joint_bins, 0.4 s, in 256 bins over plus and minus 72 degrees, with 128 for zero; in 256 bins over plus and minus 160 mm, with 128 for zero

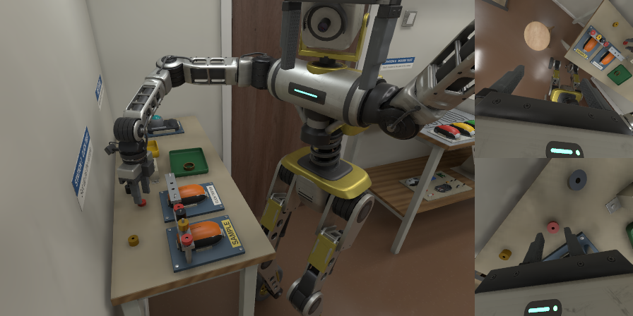R joints 91 44 -108 86 -88 73 -88, 496 -244 41, 0 0 -100, -76 -65 0, 40. L joints -24 146 56 78 139 -111 37, 381 222 475, 0 0 -100, 0 -100 0, 110. Torso joints 433. Base. Camera 698 435 555, -55 -66 -51, -78 63 1

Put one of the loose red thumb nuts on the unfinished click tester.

125 127 128 125 127 126 126 94 128 128 128 128 128 128 128 255 128 128 128 128
